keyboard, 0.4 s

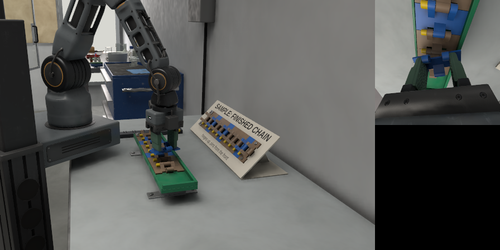R -59 351 957, 0 100 1, 82 0 58, 42. Base. Camera 459, 1 29 96, 100 -2 0

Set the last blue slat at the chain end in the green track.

> d22 f13 s86 e15 x10
